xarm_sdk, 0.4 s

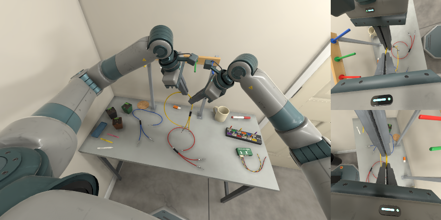R 603 95 370, 12 53 -84, 99 -12 7, 4. L 594 134 420, 35 -27 -90, -93 -12 -33, 4. Camera 130 32 813, 62 26 -74, 39 -92 0
right.set_servo_cartesian([602.9, 95.3, 369.8, 175.5, -32.3, 85.6])
right.set_gripper_position(28)
left.set_servo_cartesian([593.9, 134.0, 419.5, -159.6, -17.1, -88.9])
left.set_gripper_position(25)

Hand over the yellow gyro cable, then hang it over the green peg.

right.set_servo_cartesian([602.9, 95.2, 369.9, 175.5, -32.3, 85.6])
right.set_gripper_position(1)
left.set_servo_cartesian([593.5, 134.4, 419.3, -159.6, -17.1, -88.9])
left.set_gripper_position(198)
